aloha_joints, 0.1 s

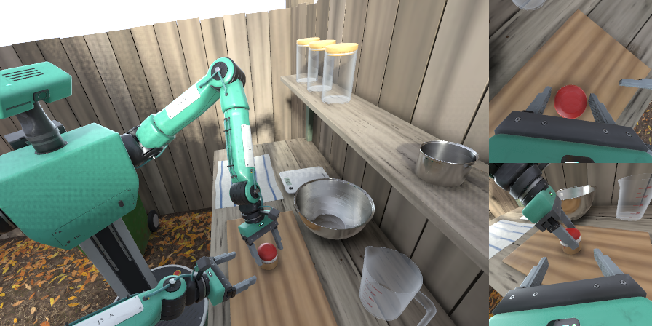R joints 86 16 -111 96 -5 -7 -89, 575 183 81, 23 90 -37, 97 -25 0, 91. L joints -50 146 19 114 71 -22 70, 608 277 69, 43 -11 -89, -25 -97 0, 76. Torso joints 656. Camera 887 -74 688, -58 61 -53, 77 63 -11
[-0.871, 2.545, 0.337, 1.992, 1.234, -0.390, 1.218, 0.69, 1.498, 0.278, -1.942, 1.683, -0.095, -0.115, -1.553, 0.83, 0.656]

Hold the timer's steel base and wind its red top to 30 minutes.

[-0.902, 2.536, 0.420, 1.914, 1.670, -0.538, 0.805, 0.69, 1.460, 0.232, -1.932, 1.619, -0.106, -0.107, -1.560, 0.81, 0.657]
